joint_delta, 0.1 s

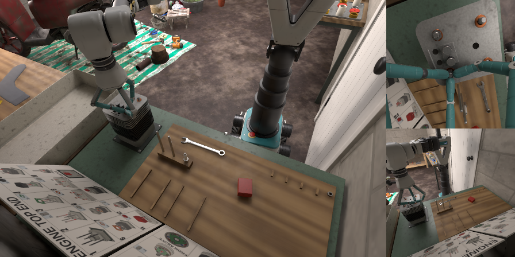R joints 77 72 -67 105 86 -98 -91, 536 -465 149, 0 0 -100, -54 84 0, 7, tips 0 -10 164, 9 6 167, -7 4 166. Torso joints 316. Base. Camera 905 -74 662, -57 -25 -78, -32 94 -7

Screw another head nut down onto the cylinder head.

R492497510497497496800493t500505497i491493494m509495494 B500500500
